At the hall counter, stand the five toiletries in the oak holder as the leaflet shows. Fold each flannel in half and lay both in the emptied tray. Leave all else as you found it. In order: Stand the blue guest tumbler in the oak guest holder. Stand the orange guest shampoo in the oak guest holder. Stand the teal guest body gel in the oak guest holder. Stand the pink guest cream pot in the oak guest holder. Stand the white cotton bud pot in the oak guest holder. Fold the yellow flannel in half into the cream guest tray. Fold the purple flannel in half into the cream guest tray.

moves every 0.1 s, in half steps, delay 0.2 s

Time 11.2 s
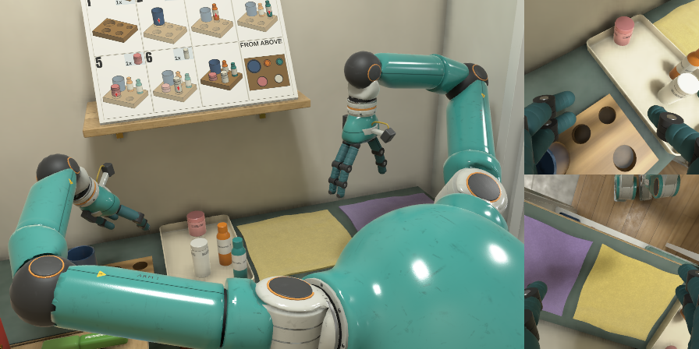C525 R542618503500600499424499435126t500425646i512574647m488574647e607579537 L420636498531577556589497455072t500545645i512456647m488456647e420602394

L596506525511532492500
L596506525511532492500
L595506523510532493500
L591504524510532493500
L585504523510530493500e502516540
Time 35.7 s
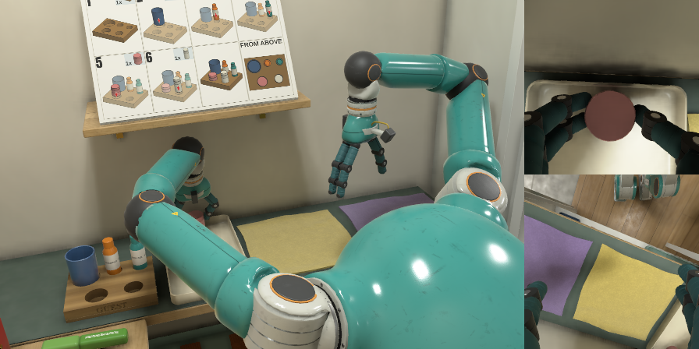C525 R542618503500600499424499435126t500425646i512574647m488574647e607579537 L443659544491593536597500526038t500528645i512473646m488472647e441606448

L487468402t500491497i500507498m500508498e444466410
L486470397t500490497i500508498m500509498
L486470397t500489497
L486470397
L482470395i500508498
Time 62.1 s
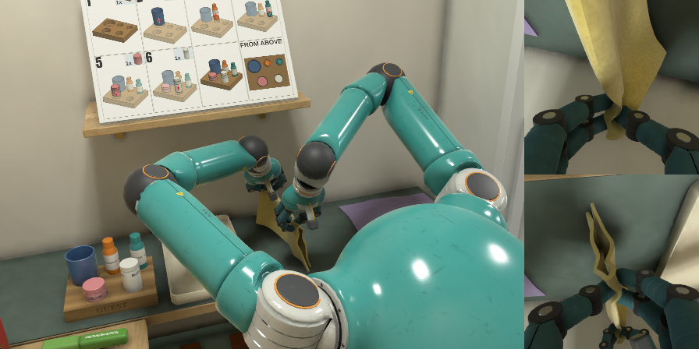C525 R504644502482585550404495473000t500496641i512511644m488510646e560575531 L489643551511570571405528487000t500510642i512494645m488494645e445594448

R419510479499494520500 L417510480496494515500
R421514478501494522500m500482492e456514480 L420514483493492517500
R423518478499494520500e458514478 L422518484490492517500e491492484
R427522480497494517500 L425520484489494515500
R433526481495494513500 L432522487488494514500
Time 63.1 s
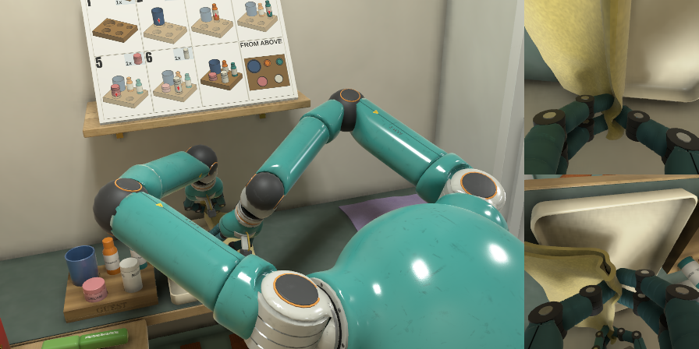C525 R465655492457581540411469467000t500496641i512511645m488510646e539587524 L450654541490582557403504476000t500510642i512494645m488494645e435595437

R457538488483494500500 L458538493484498499500
R459536490483494500500e490530503 L460536492484498499500t500482491
R463532489483496500500 L464534494484500499500
R473524492488498501500 L472526495488500501500
R484516494493498500500 L483516497493500500500
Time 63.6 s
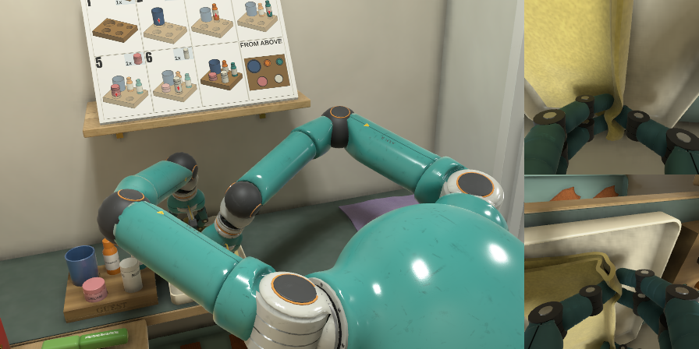C525 R453666489456587523412463469000t500496641i512511645m488510646e534598524 L437665538491590542403502475000t500510643i512494645m488494645e435602440

R493508497496498501500 L492506499
hold
L498506501
hold
Rt500515492
R499500498t500507496i500492497m500489495 L497504500t500489495i500509496m500508496
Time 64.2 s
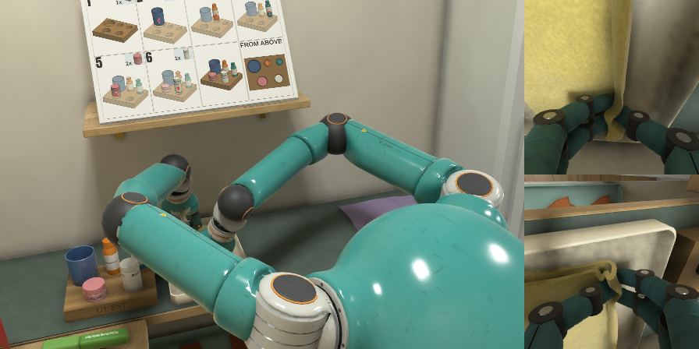C525 R451668489455587520413462469000t500496641i512511645m488510646e533600525 L435667538491592539403501475000t500510643i512494645m488494645e436603441

R496500498t500492502i500504500m500503499 L494504499t500503501i500494500m500493500
R489496495t500481504i500511502m500512501 L489500498t500513502i500484501m500484501
R484492494500500503500t500479504i500513501m500514500 L483496497501500502500t500516503i500482501m500482501
R481488494499500506500t500481503m500513501 L479490495504500502500t500514502i500483501m500485501
R479482495500500507500t500486501i500505500m500506500 L478482493506500501500t500506501i500487501m500494501
R478468496499498513500t500490501i500501500 L477466492508500501500t500501500i500495500
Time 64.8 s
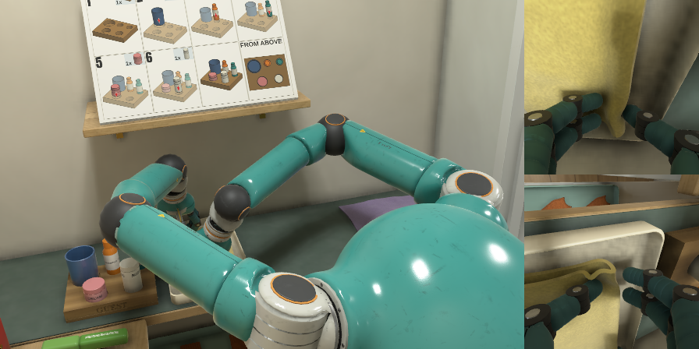C525 R447666487453586519414460469028t500477645i512523646m488522646e532600523 L432666537490591540403501475029t500524645i512478646m488478646e435603440

R479456495498498518500t500496500 L478454493511500502500i500501500m500501500
R488456496500498517500t500504500m500499500 L485454496511500502500i500504500
R492464499499498513500t500506500 L490462497508500501500
R496480501499498508500t500506500 L494478499506500501500
hold
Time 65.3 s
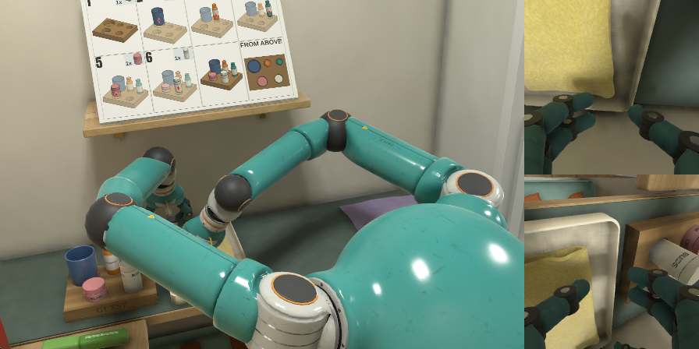C525 R443657486443580518419450468036t500471646i512524646m488524646e533598524 L427656536489588547403502475032t500525645i512475646m488476647e432600434

R500500500
hold
B500500499
B497500492
B492501478
B487502463
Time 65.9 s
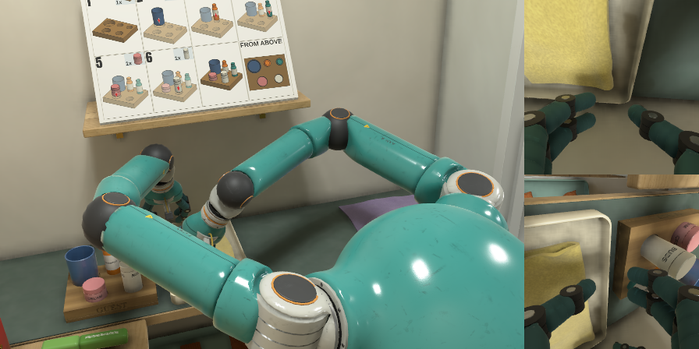C525 R443655486441579518421448468031t500475645i512524646m488523646e534598525 L427655536489587548403502475031t500525645i512476646m488476647e431599433

B482503450
B478503440
B476503432
B475504429
B475504430
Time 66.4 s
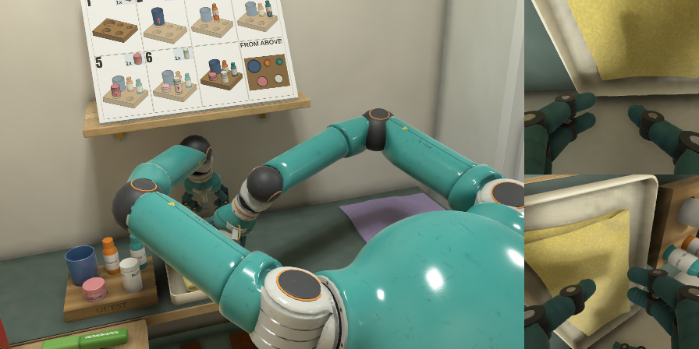C525 R465655499446579529416448485031t500475645i512524646m488523646e563598518 L460655551499587549400502495031t500525645i512476646m488476647e443599450

B477504435
L499500498 B480503443
B484502454
B488502467
B494501482
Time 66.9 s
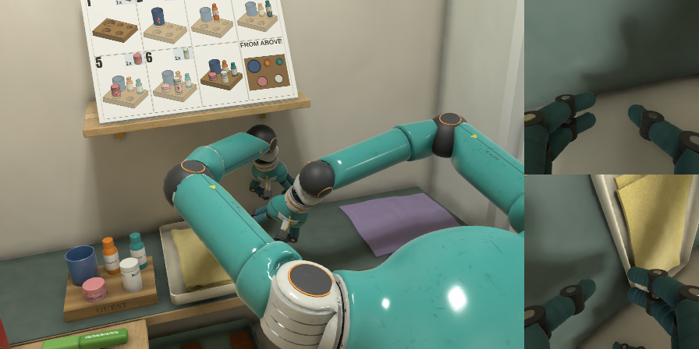C525 R492655508453579540415448503031t500475645i512524646m488523646e589598507 L498654559510587549401502517031t500525645i512476646m488476647e458599463

B499500491
B501499487
B501499472
B501499456
B501498444
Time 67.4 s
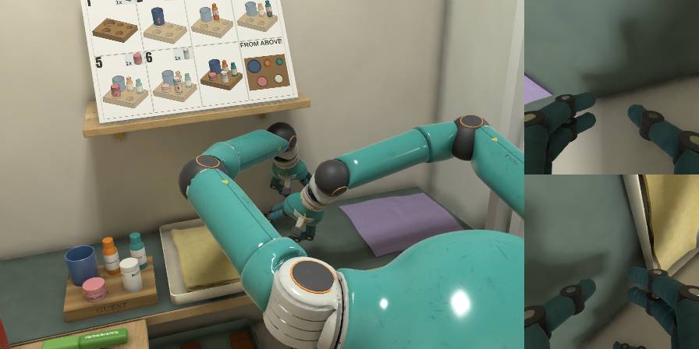C525 R501655511457579543415448510031t500475645i512524646m488523646e598598501 L511655562514587548403502524031t500525645i512476646m488476647e465599468

B501498436
B501498431
B502498429
B502497431
B502498438
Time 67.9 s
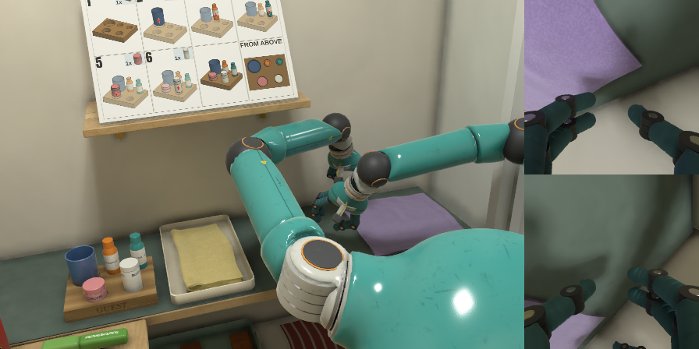C525 R532655524467579552420448529031t500475645i512524646m488523646e622598493 L553655571524587543411502546031t500525645i512476646m488476647e485599490

B501498447
B501499459
B501499473
B500500489
hold
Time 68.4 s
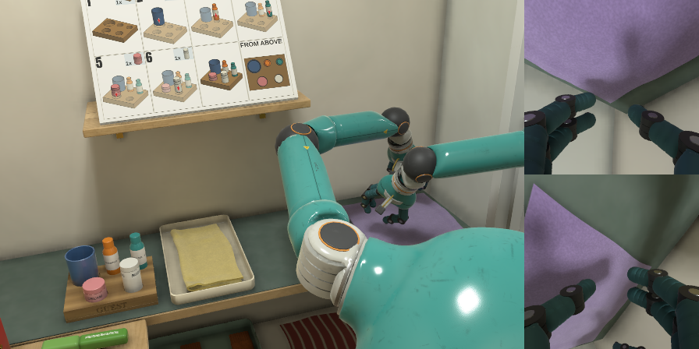C525 R562655530479579558428448545031t500475645i512524646m488523646e646598479 L592655571532587537423502563031t500525645i512476646m488476647e512599508

hold
hold
hold
R503500500498496497500t500496500i500504500m500504500 L497500500497496500500t500504500i500496500m500496500
R506500498495492493500t500495500i500505500m500506500 L493500500496492501500t500505500i500495500m500495500
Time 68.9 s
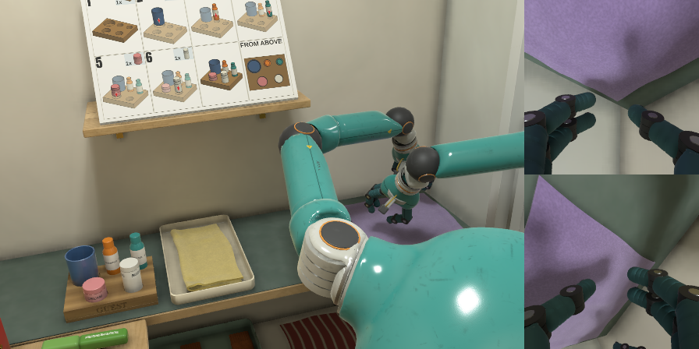C525 R562655530479579558428448545031t500475645i512524646m488523646e646598478 L592655571533587537423502563031t500525645i512476646m488476647e512599508

R510498497493486490500t500495500 L487498502493486500500m500495500
R517498496488480486500 L483500500490482500500
R519498496486478483500 L478500501487478499500
R519500496486476480500 L477500502484474499500
R518502494485474479500 L475500503484472499500
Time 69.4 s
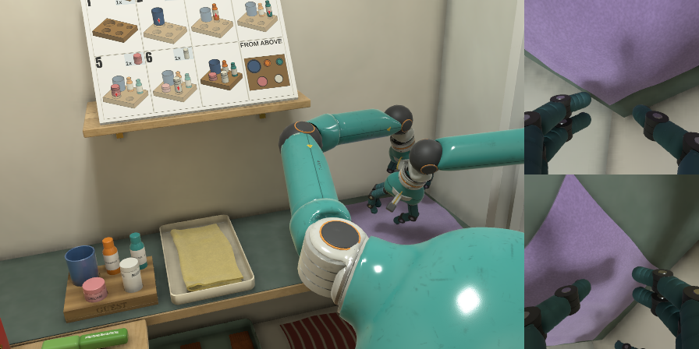C525 R565655529480586548417460538041t500470646i512528646m488529647e648596478 L588655571528590535414507551041t500530645i512471646m488471647e512598507

R521502495485474479500 L477502502484472502500
R519502496483474480500 L477504502484474502500
R519502496484476482500 L477504502486474500500
R518504494486476480500 L474506501484472499500
R519506496485474479500 L474506501484472499500
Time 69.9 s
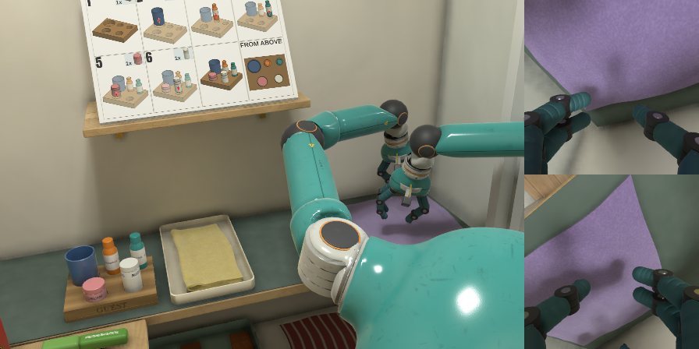C525 R571656527488594531404481520041t500470646i512529646m488529646e647596478 L582655572520594528404513526041t500530645i512471646m488471647e513598507

R519506496485474479500 L475508503484474499500
R519508496486476480500e480496502 L475510503486474500500
R519508496486476480500 L477510502484474502500
R519508496486476480500 L477510502484474502500
R519510496486476480500 L477512502486474500500
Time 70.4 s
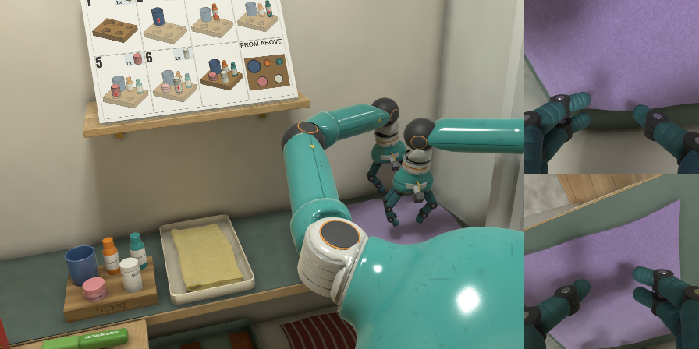C525 R576658526499598518400499500041t500470646i512529646m488529646e643596479 L575657572516597519401516501041t500530645i512471646m488471647e513599508

R517510496487478482500 L478510503487478499500
R512508496491484487500 L484508502492484499500
R509504499494492492500 L491504501494490499500
R504502499497496495500
L500500500
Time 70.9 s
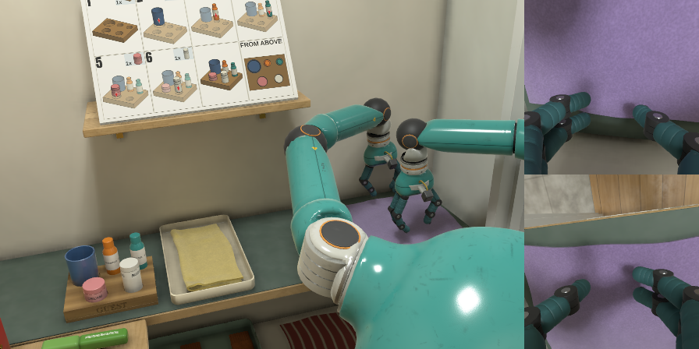C525 R581660524511599508403513480041t500470646i512529646m488529646e638597479 L570660572513598511403515480041t500530645i512471646m488471647e515601508

hold
hold
R500504500 L500504500
R501512502500500503500 L502514503501500502500
R504524502 L505524507501500504500
R504534502500500503500 L507534510499498506500
